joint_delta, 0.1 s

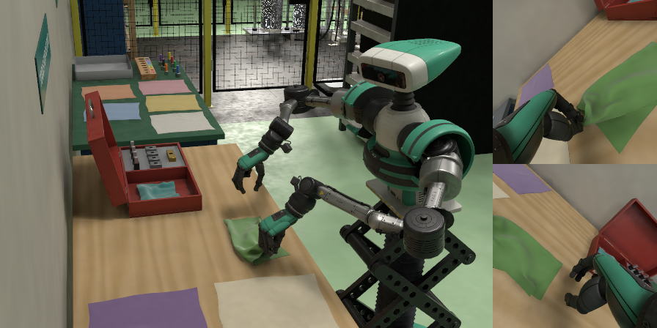R joints 83 62 -80 128 -132 76 -112, 478 -160 99, 1 0 -100, 100 3 1, 30, tips 15 24 124, 23 70 125, 6 70 125, -10 40 66, -22 39 60. L joints 71 54 -75 121 40 -73 64, 499 135 50, 0 0 -100, -100 8 0, 0, tips 15 -36 126, 24 -50 125, 7 -50 126, -10 -43 56, -22 -42 51. Torso joints 229. Base. Camera 978 1469 951, -26 -87 -41, -96 28 2

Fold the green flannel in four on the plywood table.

R496498497500494499504500t500500500i500500500m500501500r500500500l501500499 L501493501490499498501500t504463482i495516492m498517489r499500499l501501501 B500500500
